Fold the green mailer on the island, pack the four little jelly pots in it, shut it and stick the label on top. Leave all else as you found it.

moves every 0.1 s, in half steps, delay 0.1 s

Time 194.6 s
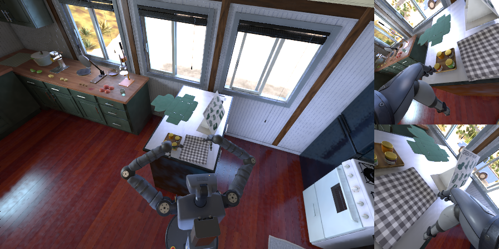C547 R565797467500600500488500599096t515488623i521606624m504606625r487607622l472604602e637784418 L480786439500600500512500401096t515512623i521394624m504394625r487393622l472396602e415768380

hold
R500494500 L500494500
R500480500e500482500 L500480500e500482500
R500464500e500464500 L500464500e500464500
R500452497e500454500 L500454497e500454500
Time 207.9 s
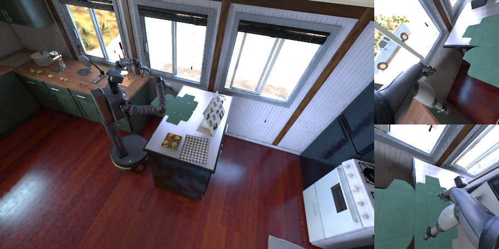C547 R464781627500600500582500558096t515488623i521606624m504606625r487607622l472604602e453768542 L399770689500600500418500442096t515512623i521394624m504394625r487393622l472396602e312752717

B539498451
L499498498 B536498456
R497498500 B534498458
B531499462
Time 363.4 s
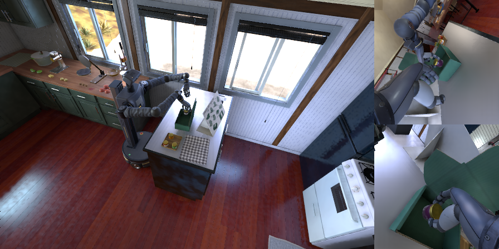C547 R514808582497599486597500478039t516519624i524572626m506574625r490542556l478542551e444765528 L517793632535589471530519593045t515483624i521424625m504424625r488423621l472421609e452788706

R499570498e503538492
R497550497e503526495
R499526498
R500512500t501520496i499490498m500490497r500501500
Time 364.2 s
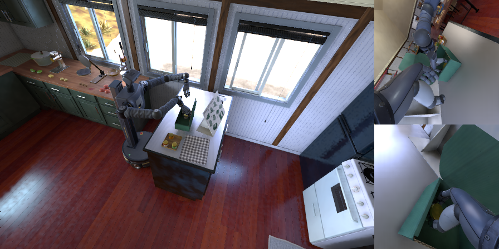C547 R515824583497599486597499476041t515517624i524573625m506574625r490542556l478542551e445772529 L517793632536589471530519593045t515483624i521424625m504424625r488423621l472421609e452787707

Rt500497500i500504500m500504500
Rt500494500i500508500m500507500r500499504l501498502
Rt500496500i500506500m500505500l501497503
Rt500498500m500502500r500499507l500499504
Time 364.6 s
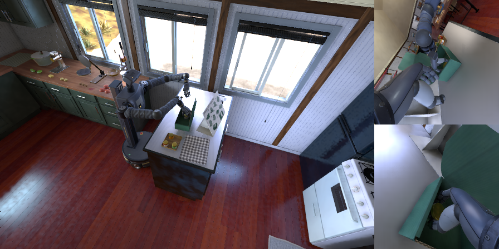C547 R515825583497599486597500477051t515513624i524578625m506579625r490541557l478541551e445773529 L517793632535589471530519593045t515483624i521424625m504424625r488423621l472421609e452787707

R500498500l500499503
R500498500r500500504
Rr500500502l500500502
R497498500r500500502
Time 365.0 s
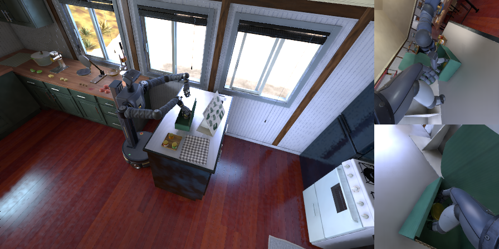C547 R514825583497599486597500477056t515511624i524582625m506582625r490540564l478539556e445773529 L517793632535589471530519593045t515483624i521424625m504424625r488423621l472421609e452787707

Rl501500502
Rl501500502
R500474500
R500430500l500500502
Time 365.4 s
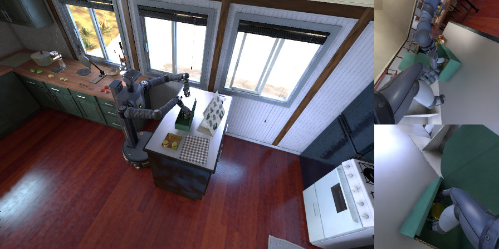C547 R514825583497599486597500477056t515511624i524582625m506582625r490540566l479539558e445773528 L517793632535589471530519593045t515483624i521424625m504424625r488423621l472421609e452787707

R500398497t500496500i500504500m500505500l500500501
R496392493e489440502
R490418467
R480462425m500501500
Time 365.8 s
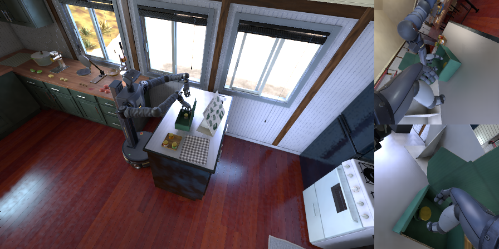C547 R514806582497599486597500477061t515509624i524585625m506585625r490540566l479539560e444763529 L517793632535589471530519593045t515483624i521424625m504424625r488423621l472421609e452787707

R475496397
R473508389
R471508393e459506403
R471506396e453504409
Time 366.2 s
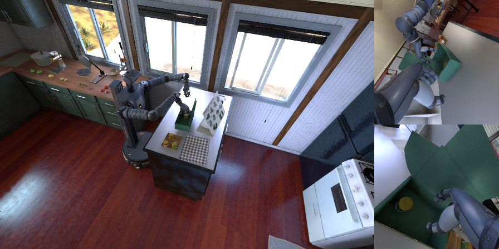C547 R509802563497599486597499477064t515507624i524586625m506586625r490540566l479539560e438762510 L517793632535589471530519593045t515483624i521424625m504424625r488423621l472421609e452787707

R471506396e450510414
R471508393e442510418
R471508393
R472506394
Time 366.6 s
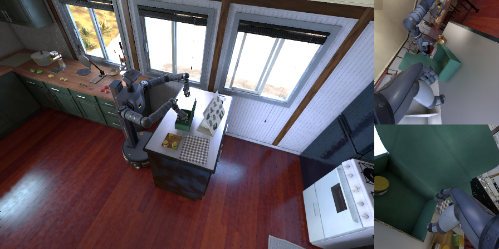C547 R503803540497599486597499477064t515507624i524586625m506586625r490540566l479539560e427764491 L517793632535589471530519593045t515483624i521424625m504424625r488423621l472421609e452787707

R472506394
R471506396
R469508394e430514447
R471508393e430514452
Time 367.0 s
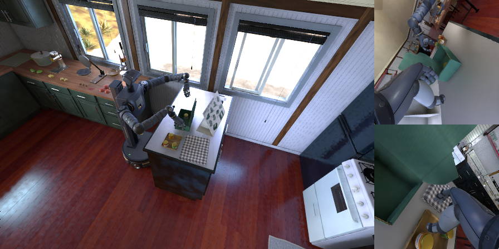C547 R496805517497599486597500477064t515507624i524586625m506586625r490540566l479539560e413768477 L517793632535589471530519593045t515483624i521424625m504424625r488423621l472421609e452788706

R472506394e433514460
R474508396e436516466
R475508403e438512471
R478504419
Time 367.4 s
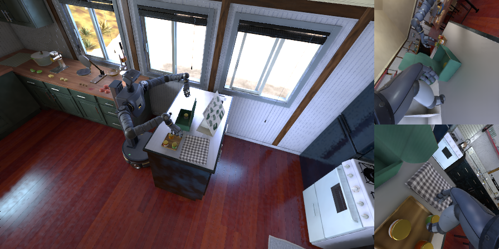C547 R490807493497599486597500477064t515507624i524586625m506586625r490540566l479539560e398771467 L517793632535589471530519593045t515483624i521424625m504424625r488423621l472421609e452787707

R484502445
R493502477
R499500496
hold
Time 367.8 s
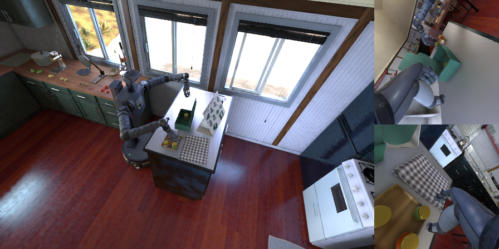C547 R487807481497599486597500477064t515507624i524586625m506586625r490540566l479539560e390773464 L517793632535589471530518593045t515483624i521424625m504424625r488423621l472421609e452788706

hold
hold
R500532503
R500560506
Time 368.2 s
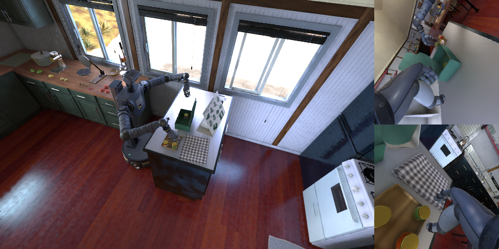C547 R487808481497599486597499477064t515507624i524586625m506586625r490540566l479539560e390773464 L517793632535589471530519593045t515483624i521424625m504424625r488423621l472421609e452788706

R500564503
R500548500t500503500i500497500m500497500
R498532501t500507500
R498518501t500503500i500497500m500497500
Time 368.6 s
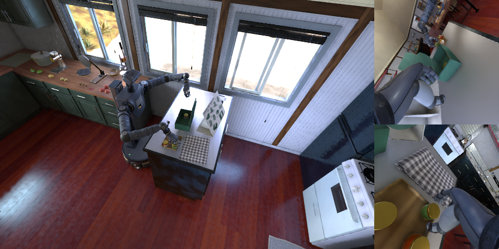C547 R487820481497599486597500477061t515509624i524584625m506585625r490540566l479539560e390777464 L517793632535589471530519593045t515483624i521424625m504424625r488423621l472421609e452788706

R500510500t500510500i500490500m500490500
R500506500t500511500i500488500m500488500
R500504500t500511500i500488500m500488500
Rt500499500i500498500m500499500
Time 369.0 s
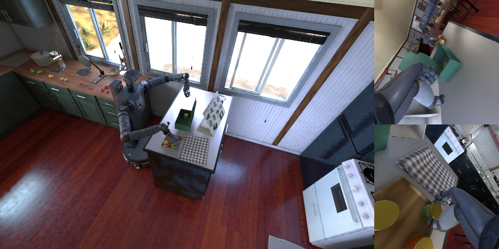C547 R487822482497599486597500477041t515518625i524575626m506575625r490540566l479539560e390778464 L517793632535589471530519593045t515483624i521424625m504424625r488423621l472421609e452788706

R499504498t501508499i499496499m500497499r500500499l500500499
R499506498t502519496i499492498m500493497r500500497l500500497
Rt502527493i498488497m500489496l501500497
Rr500500497
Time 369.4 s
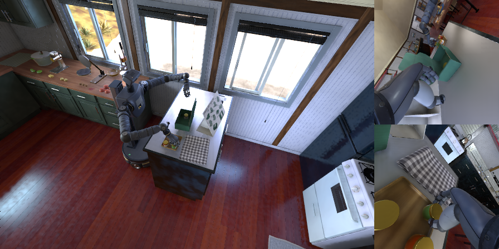C547 R487823482497599486597500477040t515519624i524573625m506574625r490540564l478539558e390778464 L517793632535589471530519593045t515483624i521424625m504424625r488423621l472421609e452788706

Rt503526493i498486497m500487497r500500497l501501498
Rl501501498
R502496499r500500497l500500498
R500458500r500500497l500500498
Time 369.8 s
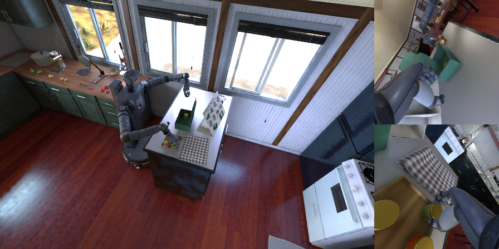C547 R487823482497599486597500477039t515520624i524573625m506574625r490540561l479540555e389778464 L517793632535589471530519593045t515483624i521424625m504424625r488423621l472421609e452788706

R501414502e503468503
R501392510t502526493r500501498l500501498e512458508
R504398523e520462511
R514438556e540474519
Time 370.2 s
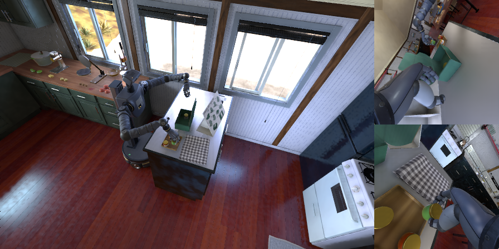C547 R487805483497599486597500477039t515520624i524573625m506573625r490540558l479540552e391773465 L517793632535589471530518593045t515483624i521424625m504424625r488423621l472421609e452788706

R526478588r500501499l500501499e553480525
R531498603e562482531
R531500606e567484538
R528500606r499501499e569488543
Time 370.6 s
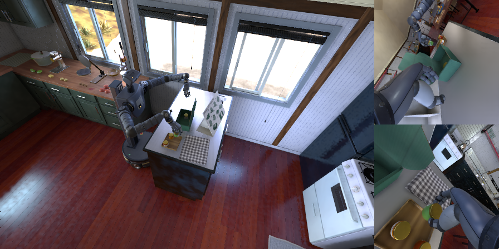C547 R493800501497599486597500477039t515520624i524573625m506573625r490541557l478542551e401767470 L517793632535589471530518593045t515483624i521424625m504424625r488423621l472421609e452788706

R528500606e567488547
R529500604e564482553
R529500604
R529498604
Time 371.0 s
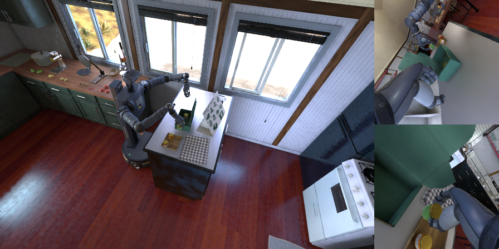C547 R499800525497599486597500477039t515520624i524573625m506573625r490542556l478542551e416764480 L517793632535589471530518593045t515483624i521424625m504424625r488423621l472421609e452787707

R529498604
R528500603e557488575
R528500603e552488579
R529498604e548492583
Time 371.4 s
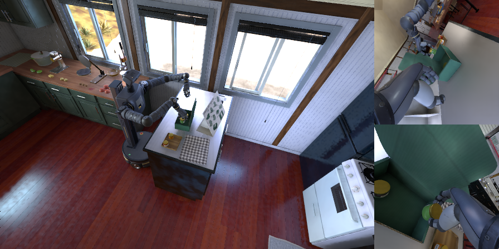C547 R505800547497599486597500477039t515520624i524573625m506573625r490542556l478542551e430762496 L517793632535589471530518593045t515483624i521424625m504424625r488423621l472421609e452787706

R528504603e543496587
R523528588
R518554567
R509578535
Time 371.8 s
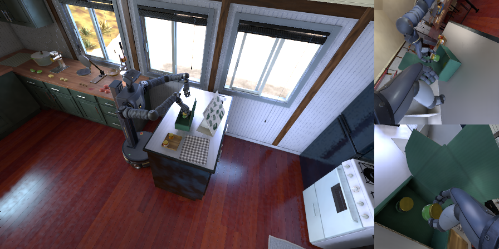C547 R511805568496599486597500477039t515520624i524573625m506573625r490542556l478542551e439762514 L517793632535589471530519593045t515483624i521424625m504424625r488423621l472421609e452788706

R502588509
R500574497e503536492
R499554496e503520497
R498528501
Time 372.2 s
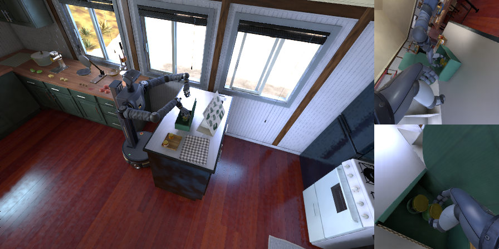C547 R512821571497599486597500477039t515520624i524573625m506573625r490542556l478542551e442771517 L517793632535589471530519593045t515483624i521424625m504424625r488423621l472421609e452787707

R498512501t500520495i499490498m500490497r500501499
R500510500t500507499i500497499m500497499r500501500
R500512497t501499500i500501500m500501500r500499500
Rt501498500i500502500m500502500r500499500
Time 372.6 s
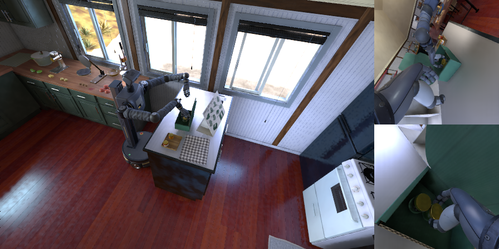C547 R512823571497599486597499477040t514518624i524573625m506574625r490543556l478542551e442772517 L517793632536589471530519593045t515483624i521424625m504424625r488423621l472421609e452787707

R499510498t501497500i500504500m500503500
Rt501497500i500504500m500504500
Rt500494500i500507500m500507500r500499502l501498502
Rt500496500i500504500m500505500r500499506l501497503
